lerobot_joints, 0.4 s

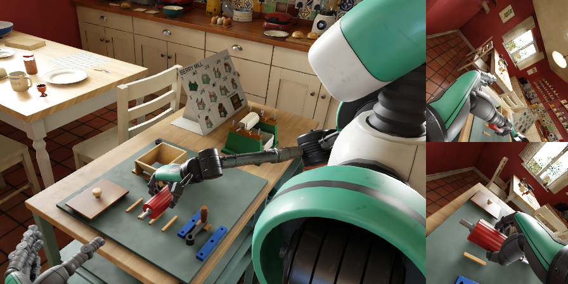R joints 35 33 -57 110 2 -73 62, 506 -79 100, 20 0 -98, 98 -1 20, 44, tips 15 14 125, 23 72 125, 6 72 125, -10 41 58, -22 41 53. L joints -2 0 42 125 86 -77 39, 410 279 322, 31 -95 8, -95 -30 12, 96, tips 15 12 123, 21 -106 124, 4 -106 125, -13 -107 122, -28 -104 102. Torso joints 316. Base. Camera 38 479 738, 42 -74 -52, -85 -52 5
{"right_j1.pos": 34.7, "right_j2.pos": 33.3, "right_j3.pos": -56.8, "right_j4.pos": 109.6, "right_j5.pos": 2.1, "right_j6.pos": -73.0, "right_j7.pos": 62.5, "right_grip.pos": 46, "right_thumb_x.pos": 15.3, "right_thumb_y.pos": 13.5, "right_thumb_z.pos": 124.5, "right_index_x.pos": 23.0, "right_index_y.pos": 72.5, "right_index_z.pos": 125.1, "right_middle_x.pos": 5.6, "right_middle_y.pos": 72.4, "right_middle_z.pos": 124.9, "right_ring_x.pos": -9.7, "right_ring_y.pos": 40.9, "right_ring_z.pos": 57.7, "right_little_x.pos": -21.5, "right_little_y.pos": 40.9, "right_little_z.pos": 52.7, "left_j1.pos": -2.4, "left_j2.pos": -0.2, "left_j3.pos": 41.6, "left_j4.pos": 124.8, "left_j5.pos": 85.7, "left_j6.pos": -76.8, "left_j7.pos": 39.3, "left_grip.pos": 100, "left_thumb_x.pos": 15.0, "left_thumb_y.pos": 12.0, "left_thumb_z.pos": 123.1, "left_index_x.pos": 21.1, "left_index_y.pos": -105.6, "left_index_z.pos": 124.2, "left_middle_x.pos": 4.0, "left_middle_y.pos": -106.2, "left_middle_z.pos": 125.3, "left_ring_x.pos": -12.6, "left_ring_y.pos": -106.9, "left_ring_z.pos": 121.5, "left_little_x.pos": -28.1, "left_little_y.pos": -104.4, "left_little_z.pos": 102.2, "t1.pos": 315.8, "forward.pos": 0.0, "left.pos": 0.0, "turn_left.pos": 0.0}

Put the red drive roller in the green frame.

{"right_j1.pos": 35.1, "right_j2.pos": 34.2, "right_j3.pos": -56.0, "right_j4.pos": 110.2, "right_j5.pos": 2.9, "right_j6.pos": -73.0, "right_j7.pos": 61.8, "right_grip.pos": 31, "right_thumb_x.pos": 17.3, "right_thumb_y.pos": 49.5, "right_thumb_z.pos": 115.5, "right_index_x.pos": 21.5, "right_index_y.pos": 55.2, "right_index_z.pos": 120.8, "right_middle_x.pos": 5.3, "right_middle_y.pos": 55.5, "right_middle_z.pos": 118.9, "right_ring_x.pos": -10.6, "right_ring_y.pos": 43.5, "right_ring_z.pos": 55.5, "right_little_x.pos": -21.5, "right_little_y.pos": 41.7, "right_little_z.pos": 50.9, "left_j1.pos": -2.5, "left_j2.pos": -0.2, "left_j3.pos": 41.6, "left_j4.pos": 124.9, "left_j5.pos": 85.8, "left_j6.pos": -76.8, "left_j7.pos": 39.3, "left_grip.pos": 100, "left_thumb_x.pos": 15.0, "left_thumb_y.pos": 12.0, "left_thumb_z.pos": 123.1, "left_index_x.pos": 21.1, "left_index_y.pos": -105.6, "left_index_z.pos": 124.2, "left_middle_x.pos": 4.0, "left_middle_y.pos": -106.2, "left_middle_z.pos": 125.3, "left_ring_x.pos": -12.6, "left_ring_y.pos": -106.9, "left_ring_z.pos": 121.5, "left_little_x.pos": -28.1, "left_little_y.pos": -104.4, "left_little_z.pos": 102.2, "t1.pos": 315.9, "forward.pos": 0.1, "left.pos": -0.2, "turn_left.pos": 0.0}
